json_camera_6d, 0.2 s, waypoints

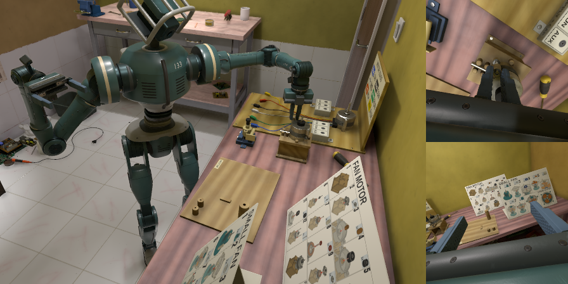R -438 -136 914, 84 38 -38, -53 49 -69, 110. L 344 -107 1292, -1 82 57, 100 3 -4, 14. Base. Camera 804, 3 -82 -57
{"right": {"position": [-0.438, -0.136, 0.914], "rotation": [0.076, -0.785, -0.614, -0.533, 0.489, -0.691], "gripper": 0.110}, "left": {"position": [0.344, -0.107, 1.292], "rotation": [0.051, -0.568, 0.821, 0.999, 0.034, -0.038], "gripper": 0.014}, "base": [0.000, 0.000, 0.000]}

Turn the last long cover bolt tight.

{"right": {"position": [-0.438, -0.136, 0.913], "rotation": [0.076, -0.785, -0.614, -0.533, 0.489, -0.691], "gripper": 0.110}, "left": {"position": [0.344, -0.107, 1.292], "rotation": [0.413, -0.512, 0.753, 0.910, 0.247, -0.332], "gripper": 0.000}, "base": [0.000, 0.000, 0.000]}
